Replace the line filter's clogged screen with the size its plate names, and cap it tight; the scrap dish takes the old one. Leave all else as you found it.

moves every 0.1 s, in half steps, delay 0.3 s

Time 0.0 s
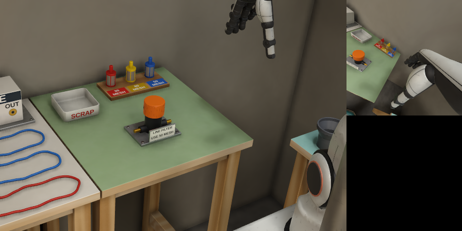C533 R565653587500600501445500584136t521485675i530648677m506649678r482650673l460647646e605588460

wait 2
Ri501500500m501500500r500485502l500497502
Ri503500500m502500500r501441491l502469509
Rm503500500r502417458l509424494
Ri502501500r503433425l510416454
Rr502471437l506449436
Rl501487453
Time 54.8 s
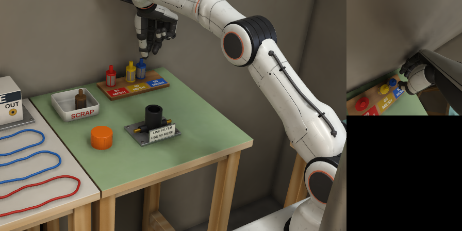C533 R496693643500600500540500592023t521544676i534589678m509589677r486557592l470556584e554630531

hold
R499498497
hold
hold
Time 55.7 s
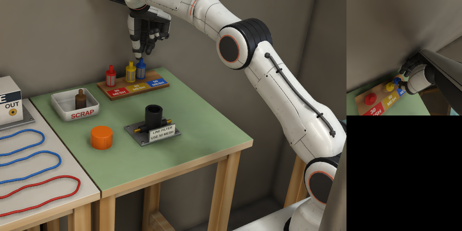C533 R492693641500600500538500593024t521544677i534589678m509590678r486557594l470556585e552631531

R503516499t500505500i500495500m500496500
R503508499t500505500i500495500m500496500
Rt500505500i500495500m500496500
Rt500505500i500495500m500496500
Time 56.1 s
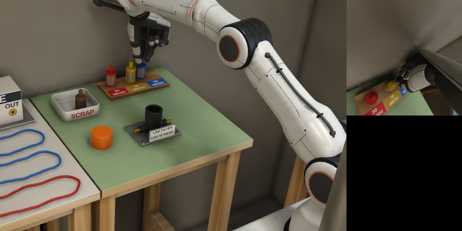C533 R491699641500600500538500593012t521550677i534584678m509584678r486557594l470556585e552631531

Rt500500499i500499500m500495500
Rt500499499m500495500
Rm500495500
Rt500504499i499497499m500500499r500500499
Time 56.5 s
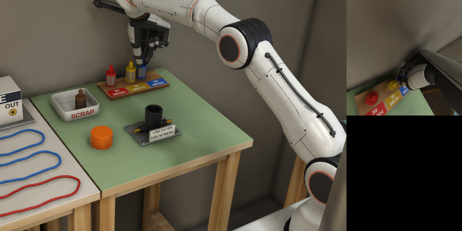C533 R492700641500600500538500593003t521555677i534579679m509579678r486557594l470556585e552631531

Rt501506499m500501499r500501496l500500497
Rr500500496l501500496
R503492499t501504499m500499499r500500496
R503482499r499501496l500501497
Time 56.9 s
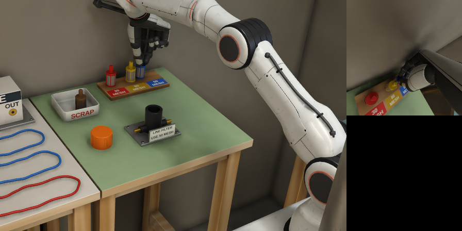C533 R492700641500600500538500593002t521554676i534579678m509576678r486557594l470556585e552631531

R501464498
R502448497
R504430491500496500500
R507426483500494500500
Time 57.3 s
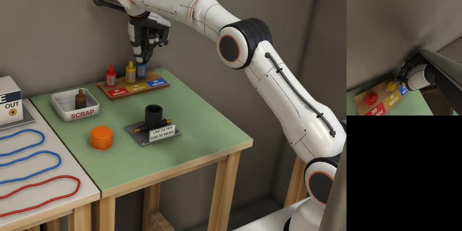C533 R492697641500600500538500592002t521555676i534579678m509577677r486558588l470556580e552631531

R511442464500490500500
R515470448500484500500
R515482441499482502500
R517482430499480502500
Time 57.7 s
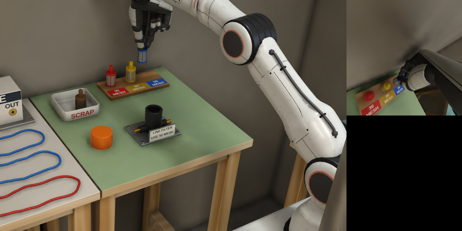C533 R492683639500600501535499594002t521555676i534579678m509577677r486558587l469557579e553627529

R522482416498476499500
R526482405498474499500
R525486399499472502500
R522488397499470502500
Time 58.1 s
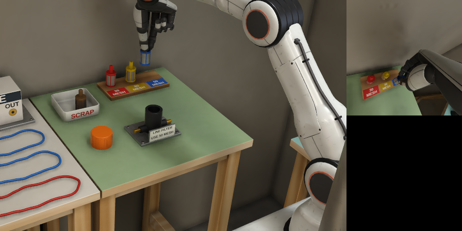C533 R495680625500600501521499598002t521555676i534579678m509577677r486558587l469557579e562610517

R521492394498470499500t500504499m500500501r500501499l501500499
R520496393497470498500
R517500394496470499500
R515500400497472501500
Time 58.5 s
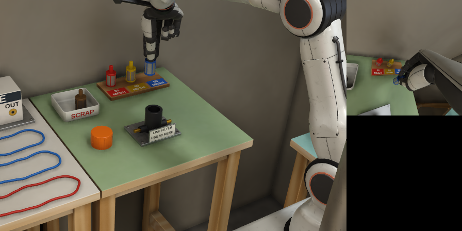C533 R500677603499600501499499600002t521555676i534579678m509577677r486558587l469557579e576595500

R513500408497474501500
R511502421497478498500
R508510443497484498500
R507516464497490501500
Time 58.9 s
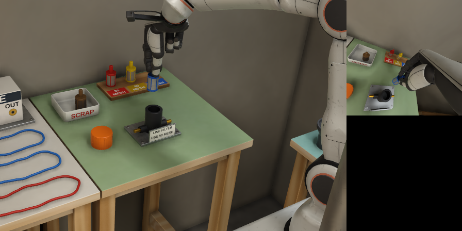C533 R503677581500600501477498597002t520555676i534579678m509577678r486559586l470557578e590589485

R504518483
R502516494
R501512498
R502506501498500499500
